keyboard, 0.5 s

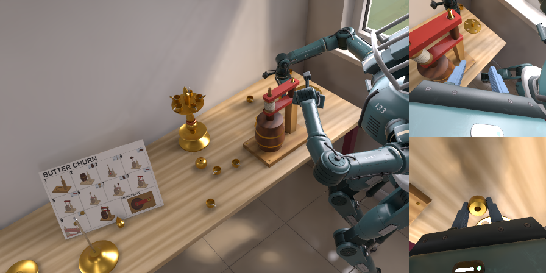R 249 1311 1602, 0 100 0, -16 0 99, 39. L 298 1031 1203, 24 70 68, 94 2 -35, 52. Base. Camera 2141, -8 70 71, 99 11 0

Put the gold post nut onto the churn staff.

R> r21 s4 q2 x39
